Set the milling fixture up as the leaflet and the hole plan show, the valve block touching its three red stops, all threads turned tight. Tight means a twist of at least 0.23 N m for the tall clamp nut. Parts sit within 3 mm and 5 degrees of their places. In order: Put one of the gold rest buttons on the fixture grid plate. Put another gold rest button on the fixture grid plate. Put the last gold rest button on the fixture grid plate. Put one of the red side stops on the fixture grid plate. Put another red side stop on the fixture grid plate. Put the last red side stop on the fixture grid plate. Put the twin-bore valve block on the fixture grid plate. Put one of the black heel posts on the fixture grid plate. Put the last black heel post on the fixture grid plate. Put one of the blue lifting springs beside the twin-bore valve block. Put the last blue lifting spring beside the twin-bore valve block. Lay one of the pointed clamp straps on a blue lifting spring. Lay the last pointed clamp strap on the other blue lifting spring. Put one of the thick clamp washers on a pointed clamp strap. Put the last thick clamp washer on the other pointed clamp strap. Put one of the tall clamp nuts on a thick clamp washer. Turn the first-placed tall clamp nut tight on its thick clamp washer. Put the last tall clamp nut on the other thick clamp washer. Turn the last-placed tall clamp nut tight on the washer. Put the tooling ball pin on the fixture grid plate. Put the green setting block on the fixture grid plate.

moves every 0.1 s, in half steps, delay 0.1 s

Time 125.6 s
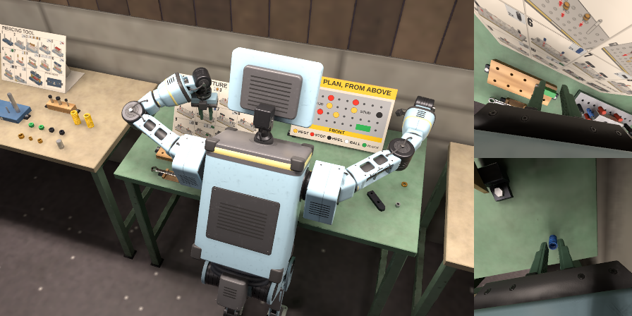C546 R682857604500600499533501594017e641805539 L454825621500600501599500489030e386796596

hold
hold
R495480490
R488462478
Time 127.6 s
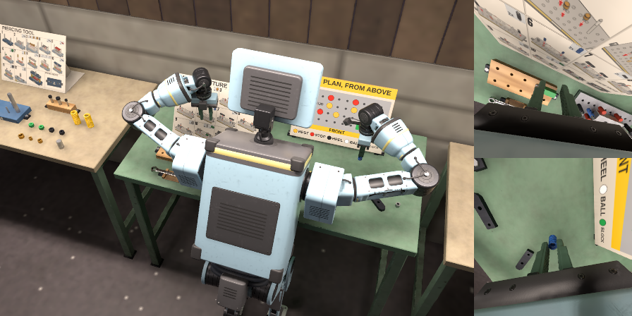C546 R615835569501600500534499594016e651800503 L454825621500600501599500489030e386796596

R391484493e490476565
R391484493e487472570
R388484493e479470582
R390484494e470466588
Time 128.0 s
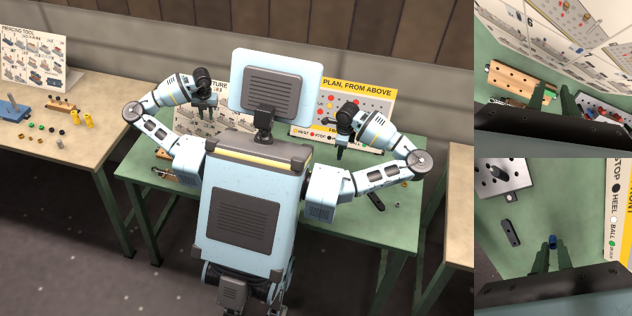C546 R592831567501600501534499594016e649795516 L454825621500600501599500489030e386796596

R391484497
R389486496
R391486497
R391488497e433458590
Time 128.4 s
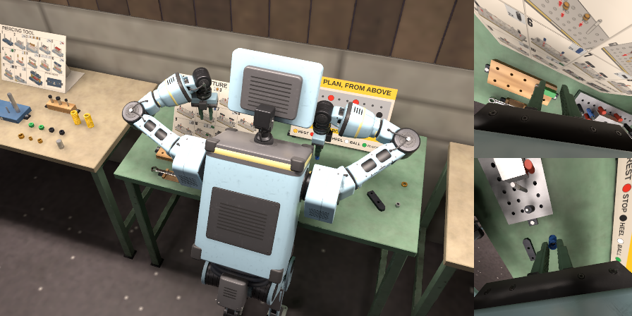C546 R568828566501600501533499594016e641787536 L454825621500600501599500489030e386796596

R392490498e422458586
R395496498e418462578
R411504498
R433510498
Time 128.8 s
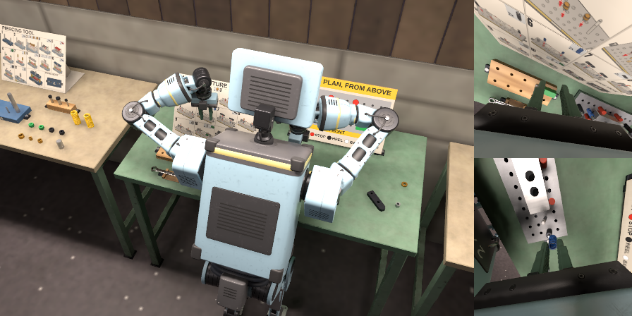C546 R546827566501600501533499594016e624778554 L454825621500600501599500489030e386796596

R461510499
R484504499
hold
hold
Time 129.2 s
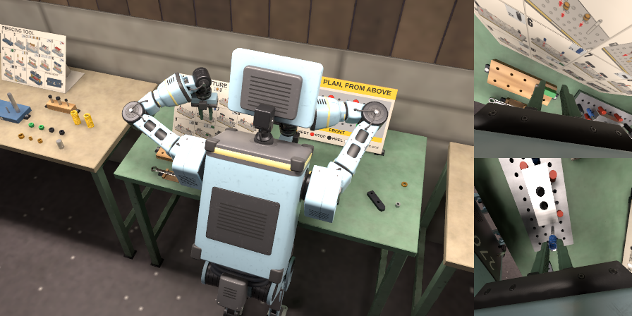C546 R539828565500600501533499594016e616777561 L454825621500600501599500489030e386796596

hold
R500504500
R502508501
R503512499
R501512498
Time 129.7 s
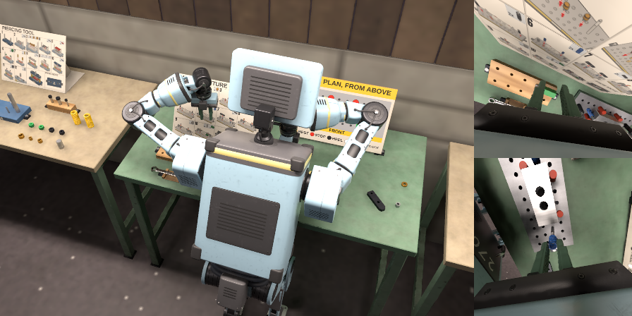C546 R539829565500600501533499594016e616777561 L454825621500600501599500489030e386796596

R500512500
R500510500
R500508500
hold
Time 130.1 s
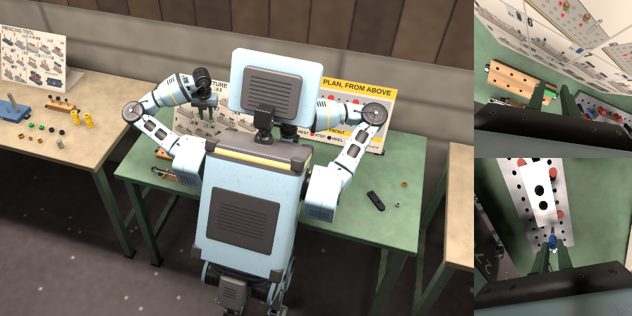C546 R539832565500600501533499594016e616779562 L454825621500600501599500489030e386796596

hold
hold
R500522500
R500544500
R500554500
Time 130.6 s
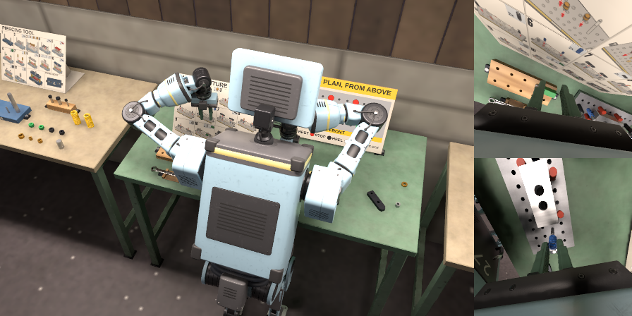C546 R539834565500600501533499594016e616780562 L454825621500600501599500489030e386796596

R500554500
R500554500e499526509
R500550500e497524508
R500536500e498520506
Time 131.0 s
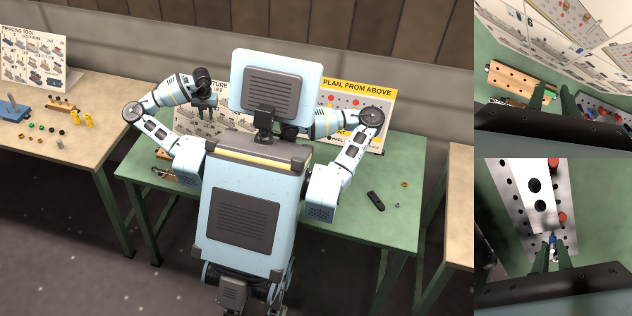C546 R539845565500600501533499594016e616786564 L454825621500600501599500489030e386796596

R500520500e501512503
R500508500
hold
hold
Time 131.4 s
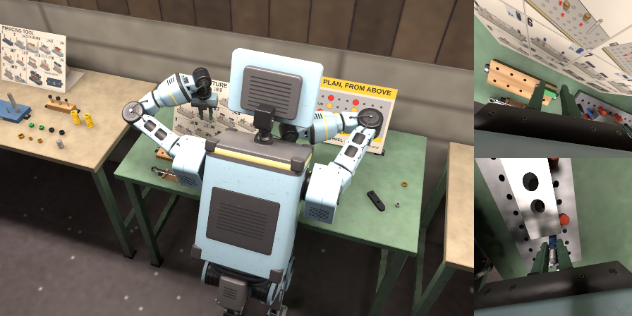C546 R539851565500600501533499594016e616789565 L454825621500600501599500489030e386796596

hold
R502502501500500500511
hold
hold
hold
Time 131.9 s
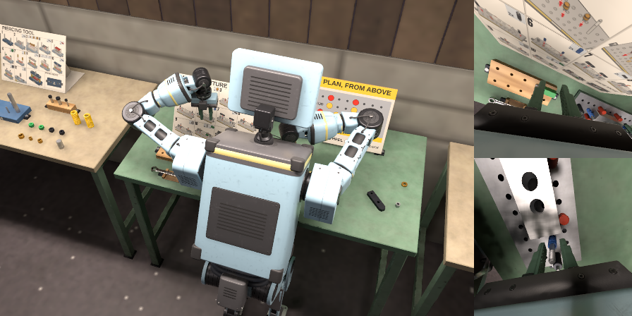C546 R539851565500600501533499594027e616790565 L454825621500600501599500489030e386796596

R500496500
R498474499
R500450500
R500436500
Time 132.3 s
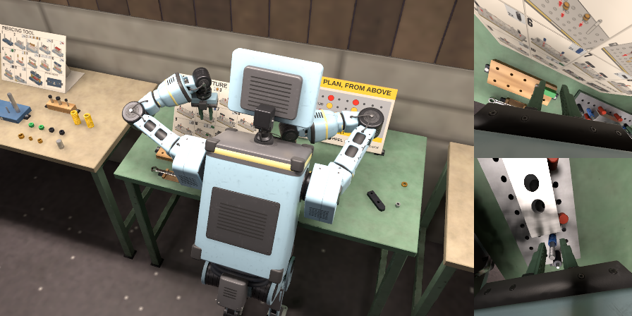C546 R539847565500600501533499594027e616788565 L454825621500600501599500489030e386796596

R504434500500500500519
R521444504
R544456509
R570462513e557494444
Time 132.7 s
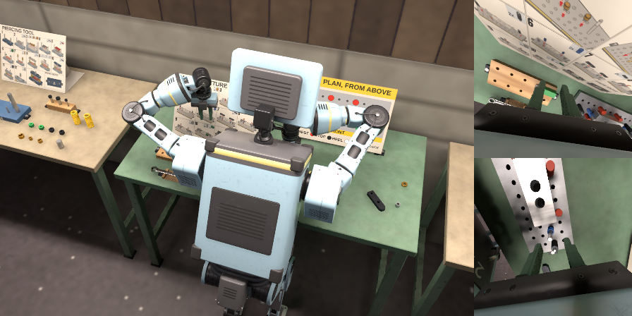C546 R542834566500600501533499594046e618782561 L454825621500600501599500489030e386796596

R586464517e567502431
R597470519e570512423
R599476520
R599478520
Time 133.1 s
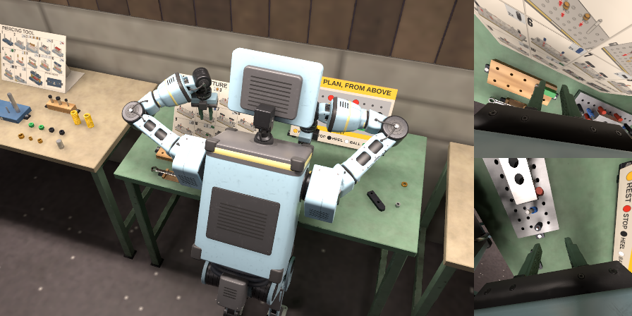C546 R561827570500600501533499594046e632782547 L454825621500600501599500489030e386796596

R599482520
R600486521
R600488521499500497500
R599494520e524514444
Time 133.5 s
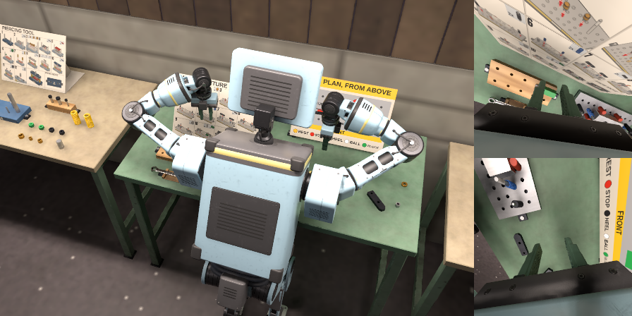C546 R583823574500600500533500594046e643788532 L454825621500600501599500489030e386796596

R591502520
R573514515
R548522509
R525516506
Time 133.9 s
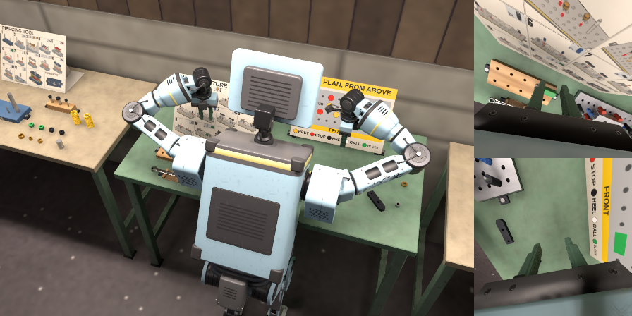C546 R600825577500600500533500594046e647792521 L454825621500600501599500489030e386796596

R508506503
hold
hold
B499500500
B492501500
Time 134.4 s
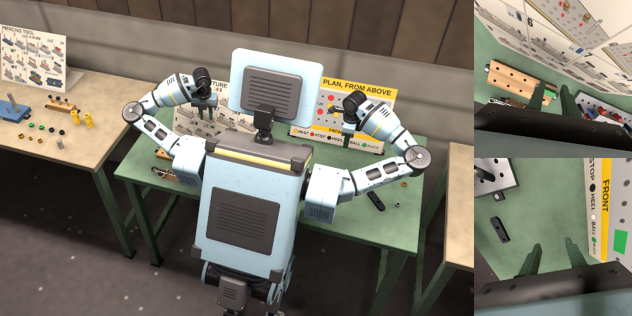C546 R602826578501600500533500594046e648793519 L454825621500600501599500489030e386796596

B479502500
B465504500
B453506500
B444507500
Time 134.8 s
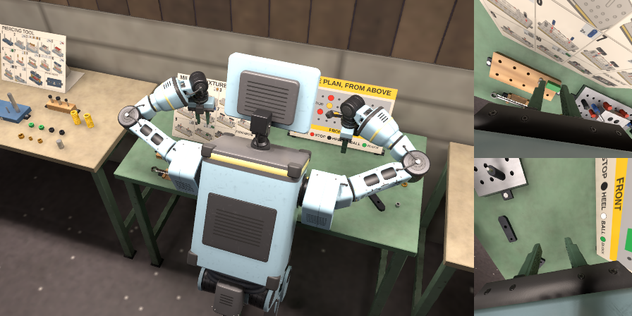C546 R598827569501600499533500594046e644793512 L449825612500600500599500489030e383796589

B440507500
B441506500
B446506500
B454505500
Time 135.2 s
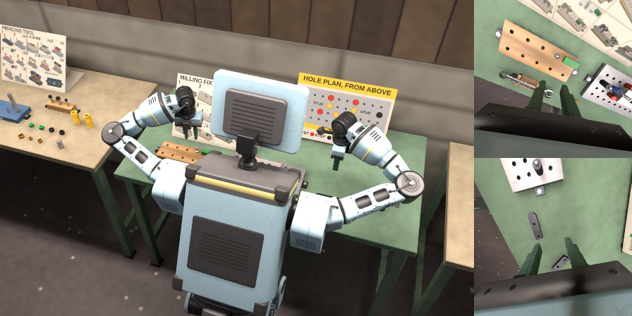C546 R586826545501600500533500594046e633793490 L438825588500600501599500489030e372796566

B465504500
B479502501
hold
hold
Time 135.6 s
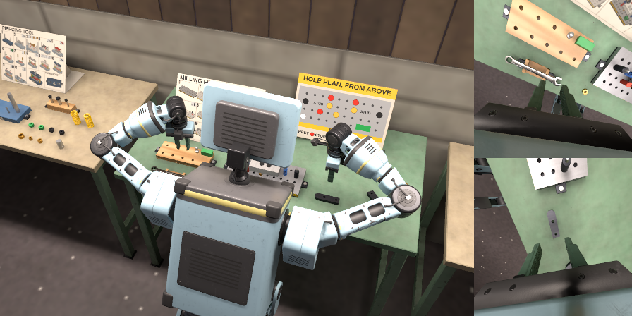C546 R580826533501600500533499594046e626793476 L431824576500600501599500489030e364796552

R503526507 B500500500
R499548502
R499568497
R502582501
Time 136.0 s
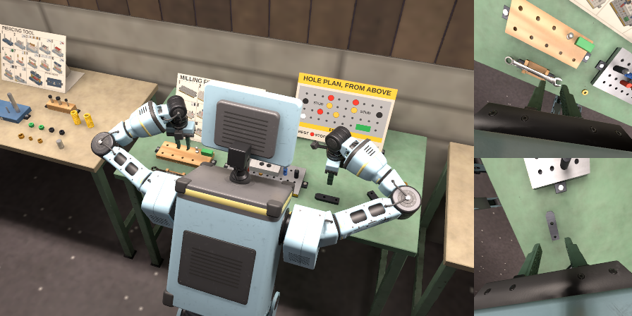C546 R580833534501600500533500594046e626796475 L432825576500600501599500489030e364796551

R501590506
R500586504e503530495
R499574502e503524495
R502556501e500518496
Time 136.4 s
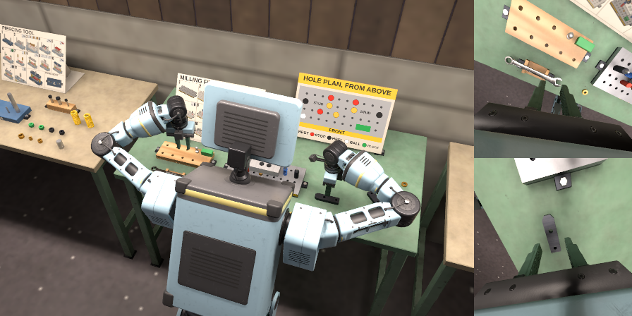C546 R580852534501600499533500594046e627803474 L432825576500600501599500489030e364796551

R502530501
hold
R498504499
hold
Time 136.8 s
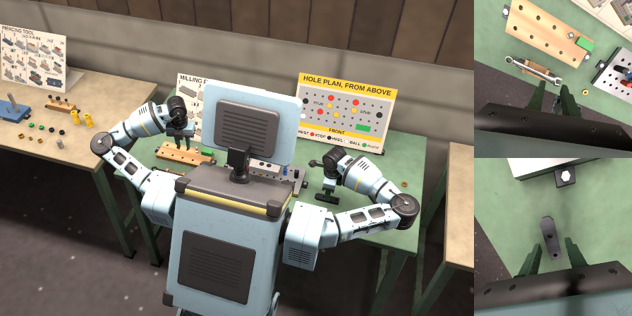C546 R580858534501600500533500594046e627805473 L432825576500600501599500490030e364795551

R500500500
R498510499
R498522496
R498528496499500502500
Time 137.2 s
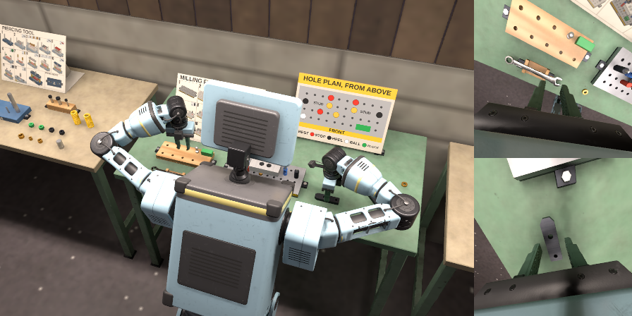C546 R580859534501600500533500594046e627806473 L432825576500600501599500490030e364795551

R499526497
R500520500
R500512500
R500506500
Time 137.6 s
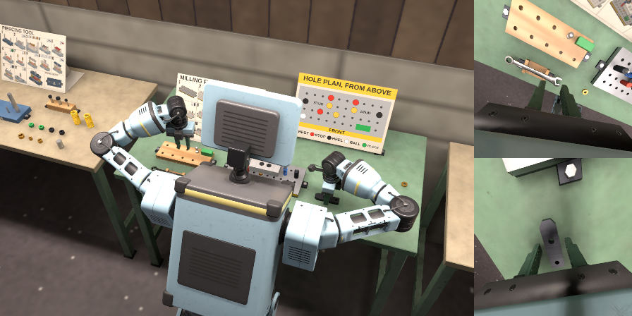C546 R580864534500600499533501594046e627808473 L432825576500600501599500490030e364795551

hold
hold
R500500500500500500460
R500500500500500500460
R500500500500500500460
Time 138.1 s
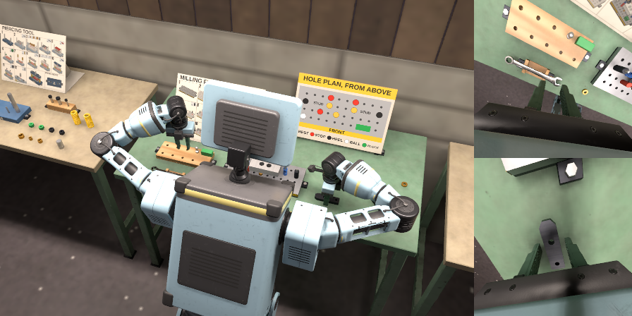C546 R580864534500600499533501594045e627808473 L432825576500600501599500490030e364795551

R500500500500500500470
hold
hold
R494476506
R484450514
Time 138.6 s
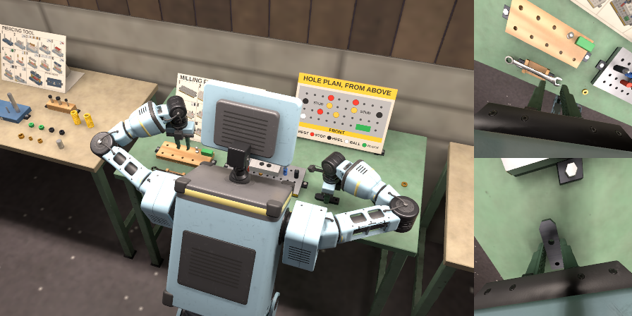C546 R580864534500600499533501594028e627808473 L432825576500600501599500489030e364795551

R466432528
R449426539
R438426549e470460581
R435430551
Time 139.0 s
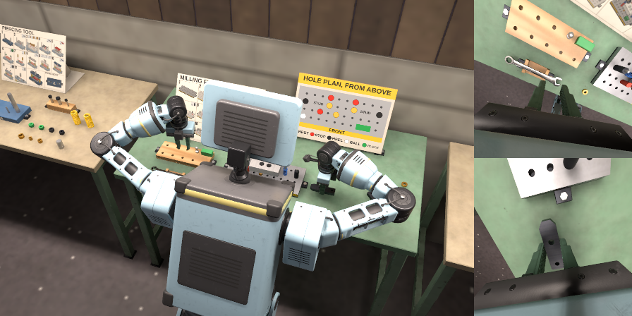C546 R573852539500600499533500594028e625804482 L432825576500600501599500490030e364795551

R433434554
R430440555
R428446558
R428454558
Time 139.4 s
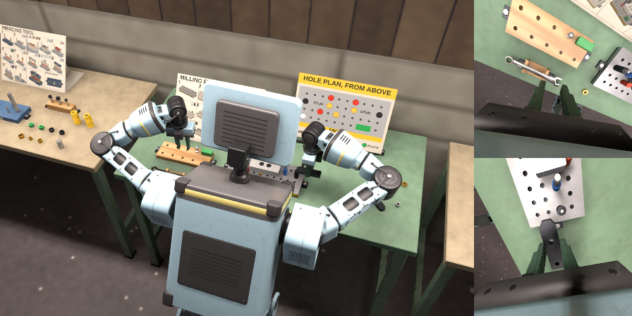C546 R559838551500600499533501594028e615796500 L432825576500600501599500490030e364795551

R435472551e446478558
R448490541e456484543
R466514528
R479528518
